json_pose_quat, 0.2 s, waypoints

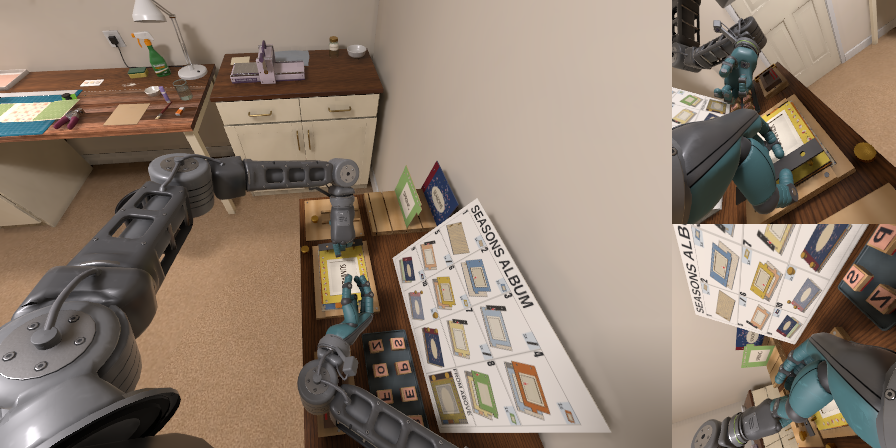R 400 200 125, 61 76 23, 66 -34 -67, 21, tips 15 29 125, 24 65 125, 6 65 125, -10 41 66. L 472 336 29, -1 1 -100, 61 79 0, 9, tips 18 -30 107, 18 -62 108, 6 -45 63, -10 -43 56. Base. Head 48 55. Camera 209 54 686, 39 43 -82, 74 -67 0
{"right": {"position": [0.400, 0.200, 0.125], "rotation": [0.575, -0.619, -0.041, -0.533], "gripper": 0.021, "thumb": [0.015, 0.029, 0.125], "index": [0.024, 0.065, 0.125], "middle": [0.006, 0.065, 0.125], "ring": [-0.010, 0.041, 0.066]}, "left": {"position": [0.472, 0.336, 0.029], "rotation": [0.008, -0.321, -0.947, -0.005], "gripper": 0.009, "thumb": [0.018, -0.030, 0.107], "index": [0.018, -0.062, 0.108], "middle": [0.006, -0.045, 0.063], "ring": [-0.010, -0.043, 0.056]}, "base": [0.000, 0.000, 0.000], "head": [0.832, 0.953]}

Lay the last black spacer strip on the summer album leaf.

{"right": {"middle": [0.006, 0.065, 0.126]}, "left": {"position": [0.472, 0.336, 0.022], "rotation": [0.029, -0.328, -0.944, -0.010], "gripper": 0.000, "thumb": [0.017, -0.033, 0.105], "index": [0.019, -0.058, 0.106]}}
